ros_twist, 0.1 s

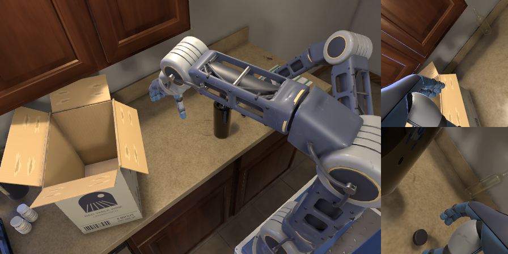R 746 -282 87, 0 0 -100, 98 19 0, 56, tips 13 5 104, 20 74 105, 5 74 105, -8 34 55. L 581 204 513, 0 0 -100, -100 0 0, 81, tips 13 10 103, 18 -89 104, 3 -89 105, -11 -90 102. Camera 127 450 995, 56 -37 -75, -61 -79 -7

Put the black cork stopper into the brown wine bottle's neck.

right_twist: {linear: {x: 0.000, y: -0.001, z: -0.009}, angular: {x: -0.01, y: 0.01, z: 0.04}}
right_gripper: {position: 0.056}
right_thumb: {thumb_x: 0.000, thumb_y: 0.000, thumb_z: 0.000}
right_index: {index_x: 0.000, index_y: 0.000, index_z: 0.000}
right_middle: {middle_x: 0.000, middle_y: 0.000, middle_z: 0.000}
right_ring: {ring_x: 0.000, ring_y: 0.000, ring_z: 0.000}
left_twist: {linear: {x: 0.000, y: 0.000, z: 0.000}, angular: {x: 0.00, y: 0.00, z: 0.00}}
left_gripper: {position: 0.081}
left_thumb: {thumb_x: 0.000, thumb_y: 0.000, thumb_z: 0.000}
left_index: {index_x: 0.000, index_y: 0.000, index_z: 0.000}
left_middle: {middle_x: 0.000, middle_y: 0.000, middle_z: 0.000}
left_ring: {ring_x: 0.000, ring_y: 0.000, ring_z: 0.000}
